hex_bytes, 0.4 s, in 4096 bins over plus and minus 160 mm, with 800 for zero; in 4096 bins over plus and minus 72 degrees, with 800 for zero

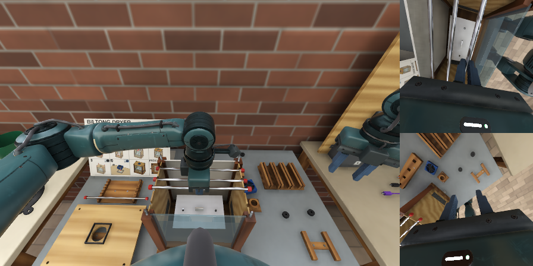R 389 353 260, 0 100 0, 88 0 -48, 44. L -1 408 244, 0 100 0, -2 0 -100, 7. Base. Head 0 40. Camera 712, 0 64 77, 100 0 0

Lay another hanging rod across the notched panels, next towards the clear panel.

80080080080080080099D7F580184B800800800FFF800800800800800
